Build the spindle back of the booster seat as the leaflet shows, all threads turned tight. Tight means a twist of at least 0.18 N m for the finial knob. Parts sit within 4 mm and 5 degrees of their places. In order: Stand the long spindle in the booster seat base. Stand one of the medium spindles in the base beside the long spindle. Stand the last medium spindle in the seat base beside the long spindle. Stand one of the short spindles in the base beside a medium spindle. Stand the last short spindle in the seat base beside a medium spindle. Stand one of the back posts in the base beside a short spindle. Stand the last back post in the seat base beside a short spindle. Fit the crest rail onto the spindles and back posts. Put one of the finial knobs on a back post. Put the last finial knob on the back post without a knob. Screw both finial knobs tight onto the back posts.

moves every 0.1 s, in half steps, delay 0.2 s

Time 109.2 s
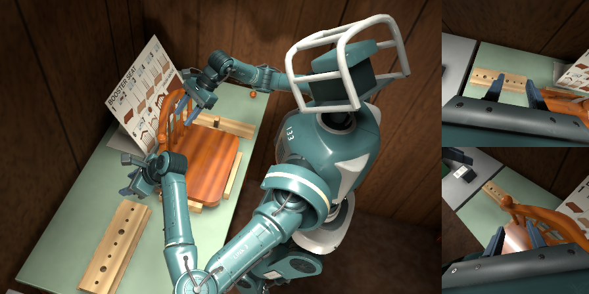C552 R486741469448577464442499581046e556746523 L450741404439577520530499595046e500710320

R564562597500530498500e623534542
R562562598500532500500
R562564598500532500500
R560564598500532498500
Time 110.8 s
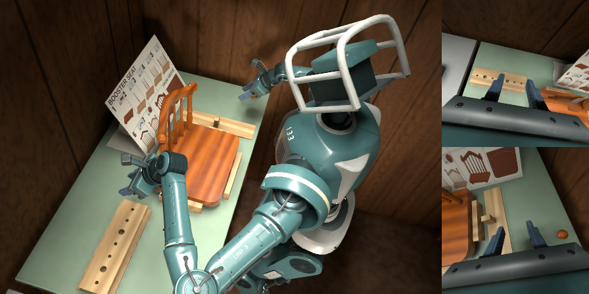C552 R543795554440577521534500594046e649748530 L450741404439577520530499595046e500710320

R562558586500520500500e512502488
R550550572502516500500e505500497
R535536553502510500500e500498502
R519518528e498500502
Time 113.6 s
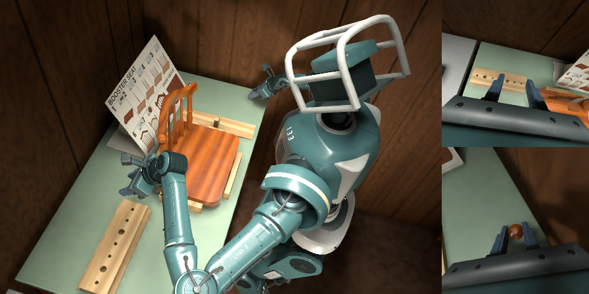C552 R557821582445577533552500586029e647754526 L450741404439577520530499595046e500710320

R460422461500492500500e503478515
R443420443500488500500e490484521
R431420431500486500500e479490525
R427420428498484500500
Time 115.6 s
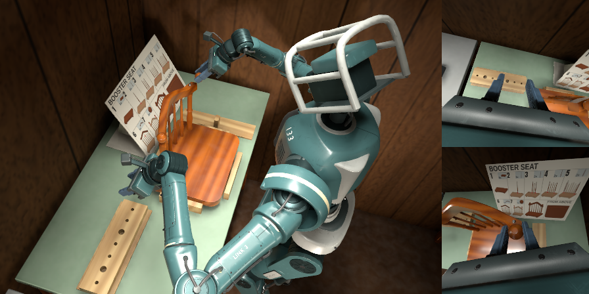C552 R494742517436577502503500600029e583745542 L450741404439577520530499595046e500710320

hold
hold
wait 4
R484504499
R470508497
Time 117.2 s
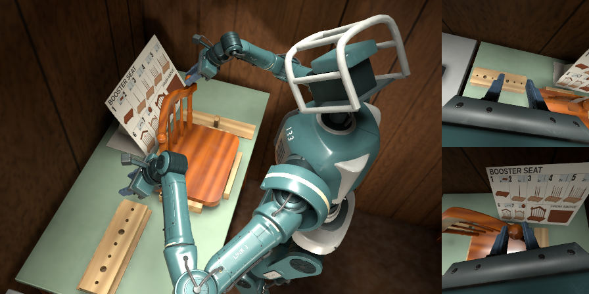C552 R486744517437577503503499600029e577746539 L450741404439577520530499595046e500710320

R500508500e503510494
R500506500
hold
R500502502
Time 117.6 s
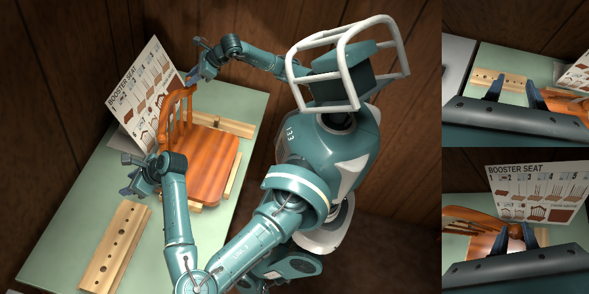C552 R487746517437577503503499600029e578747539 L450741404439577520530499595046e500710320

hold
R500502502500500500500
hold
hold
R500502500500500500517
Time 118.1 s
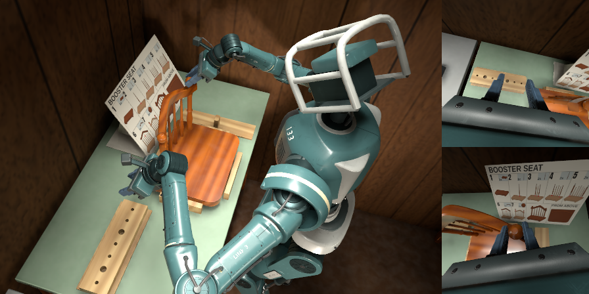C552 R487746517436577502503499600029e578747539 L450741404439577520530499595046e500710320

hold
hold
hold
hold
hold
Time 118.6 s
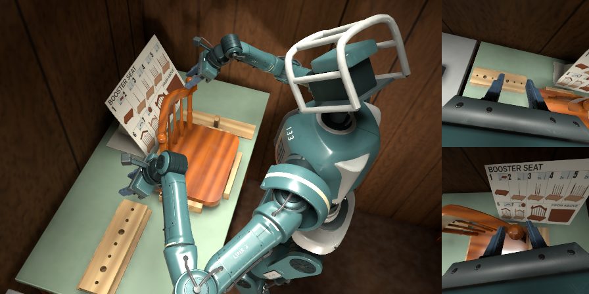C552 R487747517437577502503500600046e578748539 L450741404439577520530499595046e500710320

R506478499504494499500 L509500530506488489500
R513460498511486496500 L519500564514472476500
R512468502531460487500 L526502592521450461500
R510484502551432478500 L535500604525428448500
R508490501557416474500e490468512 L541494603524416443500e437490637
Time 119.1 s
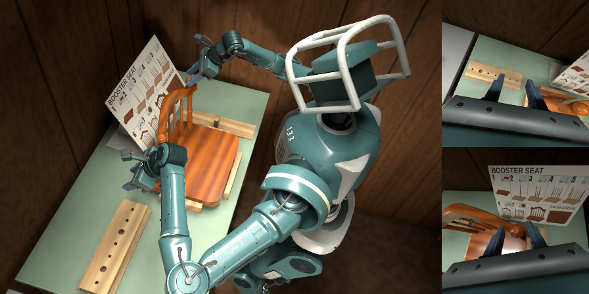C552 R488742516437578502498496600046e577745540 L452741411444581518519492598046e494710328

R508492499555410473500e474450508 L543488599518410442500e457482630
R505492497552404473500e486466510 L549488600510408445500e472456627
R504494501547404474500e480436511 L550494596502416454500e486442611
R500498498543402473500 L541506580500436467500e497458585
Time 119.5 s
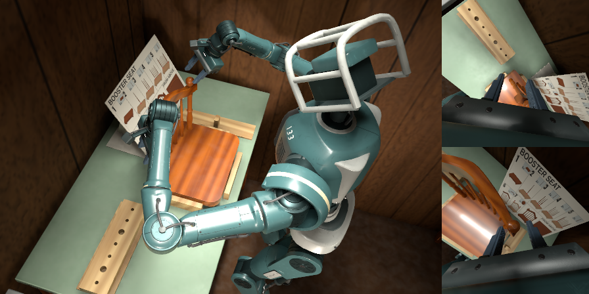C552 R490739516451587502440465572046e572734543 L461740433474596507454481587046e480708357

R500502500537400474500e481436503 L529518554498460479500e500490559
R496506497531396473500e480442499 L516516527500480490500e499504530
R498508502527398474500e479446492 L505508507500494498500e501500508
R500510498523394476500e475448490
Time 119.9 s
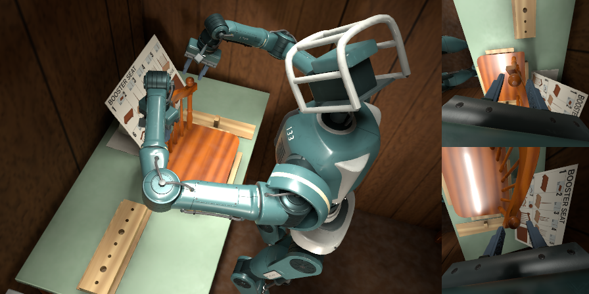C552 R490739516470595501405470499046e568720544 L470741451499600500416499554046e479700377

R500508500518398477500e476458488
R498506502512412480500e478464486 Le500500498
R498504502507428483500e482470487
R496502499503438484500
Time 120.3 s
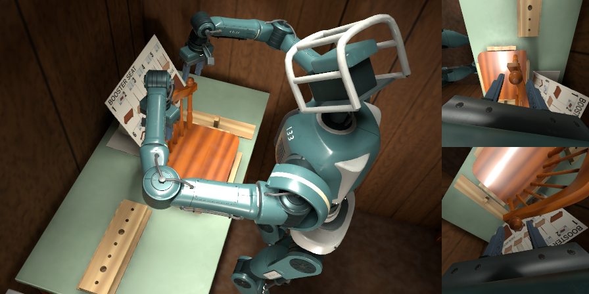C552 R490741517488599501431492428046e563710542 L470742452500600500414500551046e479700378

R496504499502448486500e482474485
R498504500501468492500
R500500502
hold
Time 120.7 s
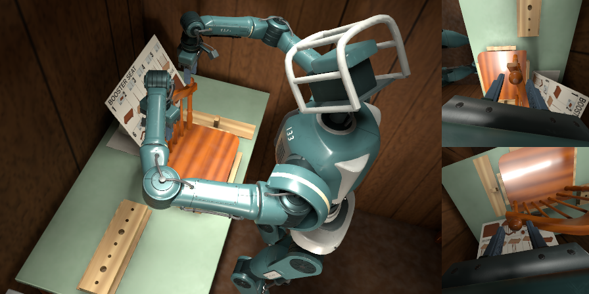C552 R489742517500600501472501404046e559704539 L470742452500600500414500552046e479700377

hold
hold
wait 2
R500504500500488500496 L500502502500488500496
R500506500500472500500 L500506502500474500500
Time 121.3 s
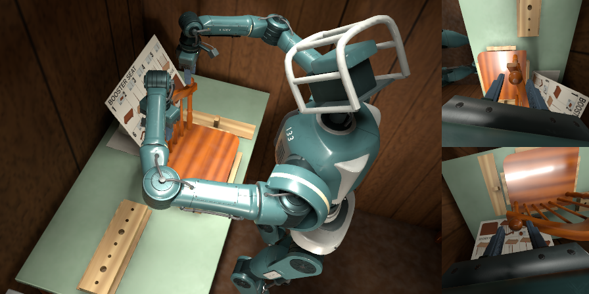C552 R489742517501600501477501403046e559703538 L470742452500600500414500552046e479700377

R500508500500462502500 L500508500500464498500
R500512498500460502500 L500510500500462498500
R500518498500472500500 L498518500500472500500
R500522500498484498483 L498522500500486500483
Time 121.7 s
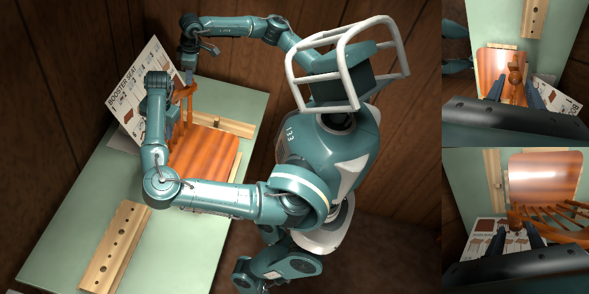C552 R489743517500600501494501400042e559704539 L470743452500600500407500537042e479700377

R500516500 L500516500500494500500
hold
hold
hold
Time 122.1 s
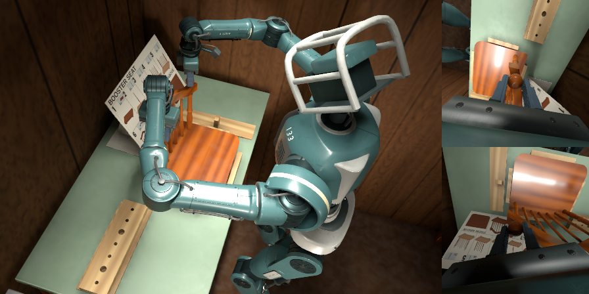C552 R489746517500600500509500400029e559706539 L470746452500600500403500523029e478702377

R500502500500500500494 L500504500500500500493
L500504500500500500504
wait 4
R498502500500548500500 L500504500500550500500
R498504500500598500500 L500504500500600500500
R498504500500616502500 L498504500500618500500
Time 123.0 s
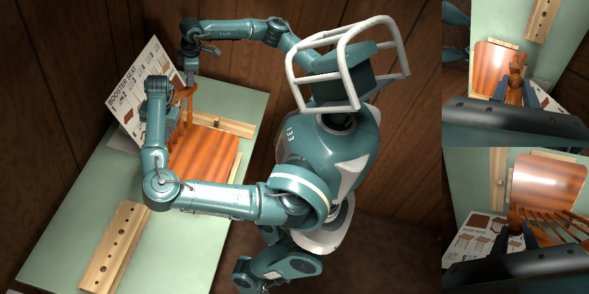C552 R489746516500600500509500400028e559706539 L470746452500600500403500523029e478702377

R500504502500618502500 L498504500500618500500
R500504502498616500500 L500504500500618500500
R500504502498618500500 L500504500500620502500
R500504500500618500500e500492500 L500504500500620502500
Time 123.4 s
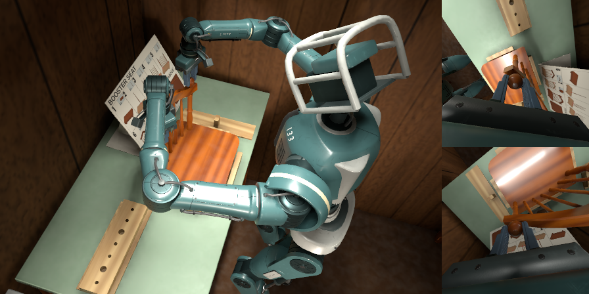C552 R489746516500600501436500423028e559706539 L470746452500600500448500585029e478703377

R500504500500618500500 L500504500500618500500
R500504500498618502500 L500504500500618500500
R500504500498618502500 L500504500500618500500
R500504500500618500500 L500504500500620500500
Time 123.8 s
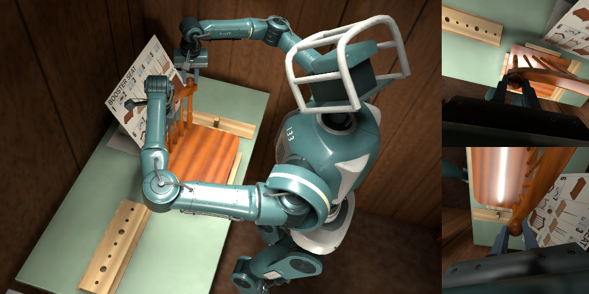C552 R489746516500600501400500501028e559705539 L470746452500600500533500594029e478704377

R498504500500618500500 L498504500500620500500
R500504500498618500500 L498504500500618500500
R500504502498618500500 L500504500500620500500
R500504500498618500500 L500504500500620500500
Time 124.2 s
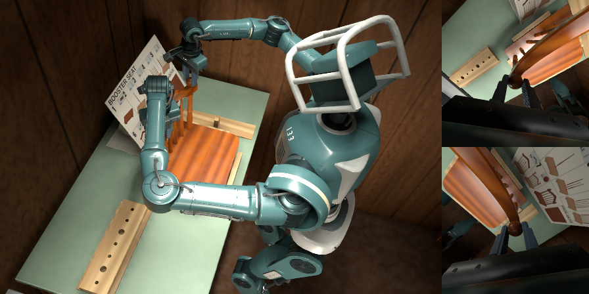C552 R489746516500600501436499577028e559705539 L470747452500600500594500535029e478705377

R500504500498616500500 L500504500500618500500
R500504500498616500500 L500504500500618500500
R500504500498620500500 L500504500500620500500
R500504500498618500500 L500504500500618500500e500494500
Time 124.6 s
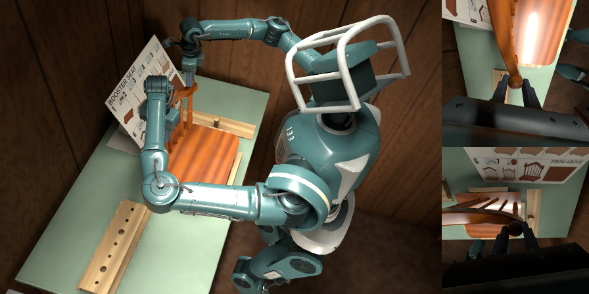C552 R489747517500600500518500598028e559705539 L470747452500600500587500450029e478706378

R498504500498616502500 L500504500500618500500
R498504500500618502500 L500504500500618500500
R498504500500618500500 L498504500500618500500
R498504500498618500500 L498504502500620500500
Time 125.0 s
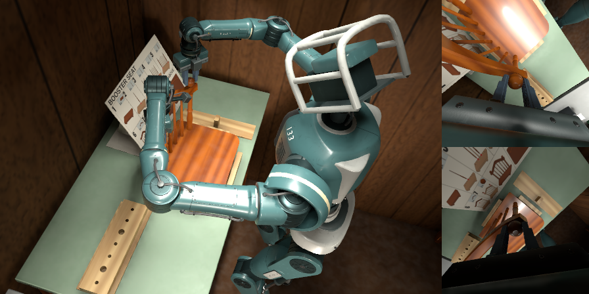C552 R489747517500600500588500548028e559705539 L470747452500600500516500401029e478705378

R500504500498616502500 L500506502500618500500
R500504500500616502500 L500506500500618500500
R498504500500610500510 L500506500500610500510
R498504500500570500500 L500504500500570500509
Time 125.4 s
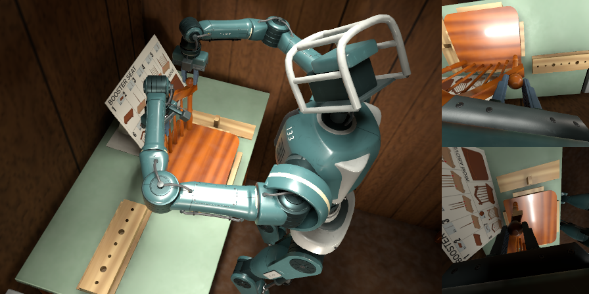C552 R489747517500600500593500463028e559706539 L470747452500600500434500425029e478706378

hold
hold
hold
hold
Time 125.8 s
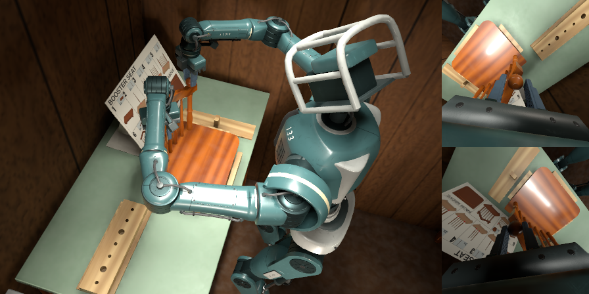C552 R489747516500600501562500422028e559706539 L470747452500600500405500468038e478706378

hold
hold
R500500500500452500500 L500500500500452500500
R500500500500402500500 L500502500500402500500
R500500500500384500500 L500502500500384500500
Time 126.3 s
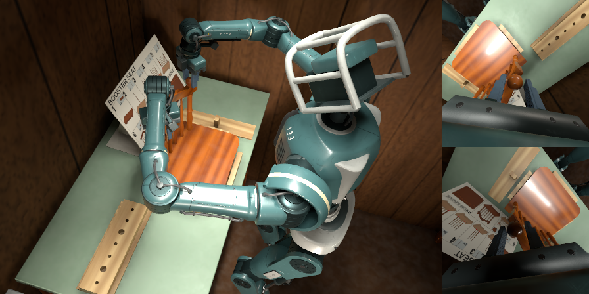C552 R489747517500600501562500422038e559706539 L470747452500600500405500468038e478706378

R500500500500382500500 L500500500500380500500
R500500500502382498500 L500500500500380500500
R500500500502380498500 L500500500500380500500
R500500500500380500500 L500500500500382500500
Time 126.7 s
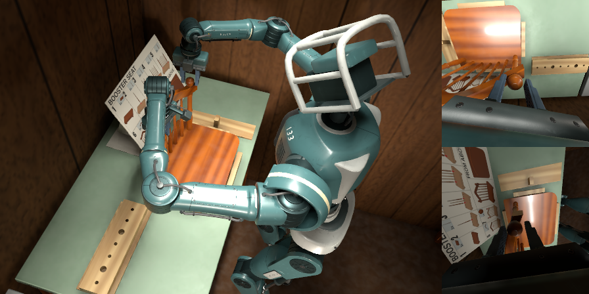C552 R489747517500600500599500490038e559706539 L470747452500600500457500410038e478706378

R500500500500382500500 L500500500500382500500
R500500500502384500500 L500500500500382500500e500492498
R500500500502382500500 L500500500500384500500
R500500500500380500500 L500500500500382500500
